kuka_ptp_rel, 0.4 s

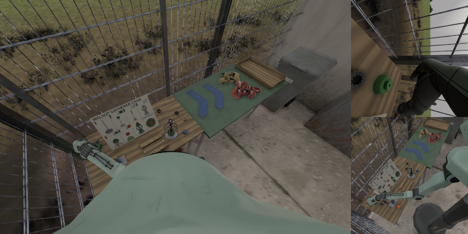R joints -56 24 59 -10 -28 -47, 523 569 114, 71 4 -71, -5 100 0, 54, tips 19 7 149, 19 106 150, 8 53 89, -14 48 80. Torso joints 831. Base. Camera 101 -7 979, 55 -6 -83, -10 -99 0

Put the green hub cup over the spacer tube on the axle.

PTP_REL {A1 0.01, A2 -0.19, A3 1.08, A4 0.31, A5 -0.88, A6 -0.36}
GRIP(53.6)
SET_torso({t1 -28.5})
